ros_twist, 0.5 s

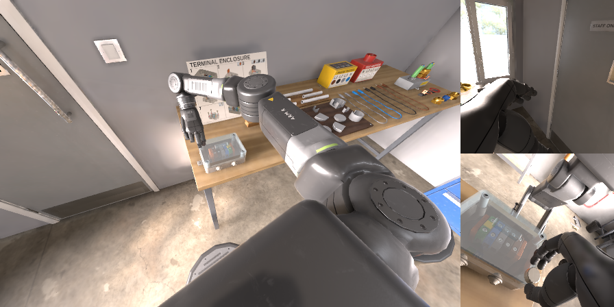R 504 -175 89, 0 0 -100, -97 23 0, 30, tips 15 25 124, 23 69 125, 7 69 125, -10 40 66, -21 39 60. L 295 444 448, 74 -9 -66, -40 -86 -33, 96, tips 15 12 123, 21 -106 124, 4 -106 125, -13 -107 122, -28 -104 102. Base. Head -32 50. Camera 60 -40 553, 53 -34 -78, -54 -84 1

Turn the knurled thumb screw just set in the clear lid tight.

right_twist: {linear: {x: 0.001, y: 0.001, z: 0.000}, angular: {x: 0.00, y: 0.00, z: -0.08}}
right_gripper: {position: 0.021}
right_thumb: {thumb_x: 0.000, thumb_y: 0.002, thumb_z: 0.000}
right_index: {index_x: 0.000, index_y: -0.018, index_z: 0.000}
right_middle: {middle_x: 0.000, middle_y: -0.014, middle_z: 0.001}
right_ring: {ring_x: 0.000, ring_y: 0.000, ring_z: 0.000}
right_little: {little_x: 0.000, little_y: 0.000, little_z: 0.000}
left_twist: {linear: {x: 0.000, y: 0.000, z: 0.000}, angular: {x: 0.00, y: 0.00, z: 0.00}}
left_gripper: {position: 0.096}
left_thumb: {thumb_x: 0.000, thumb_y: 0.000, thumb_z: 0.000}
left_index: {index_x: 0.000, index_y: 0.000, index_z: 0.000}
left_middle: {middle_x: 0.000, middle_y: 0.000, middle_z: 0.000}
left_ring: {ring_x: 0.000, ring_y: 0.000, ring_z: 0.000}
left_little: {little_x: 0.000, little_y: 0.000, little_z: 0.000}
cmd_vel: {linear: {x: 0.000, y: 0.000}, angular: {z: 0.000}}
head: {pan: 0.00, tilt: 0.00}
